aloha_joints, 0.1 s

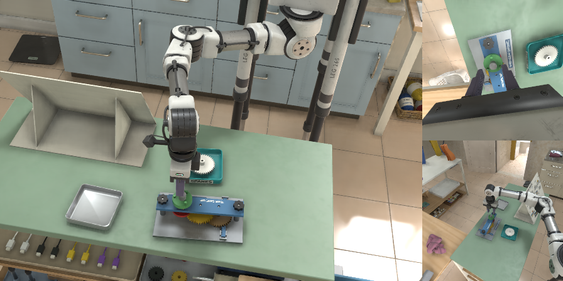R joints 63 97 -85 81 95 -96 -80, 785 -220 1006, 0 -1 -100, -99 -16 0, 40. Torso joints 666. Base. Camera 1568 -28 2008, -69 -11 -72, -21 98 6
[1.096, 1.684, -1.488, 1.418, 1.663, -1.671, -1.400, 0.36, 0.666, 0.000, 0.000, 0.000]

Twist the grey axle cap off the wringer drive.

[1.098, 1.663, -1.498, 1.435, 1.646, -1.655, -1.389, 0.36, 0.666, 0.000, 0.000, 0.000]
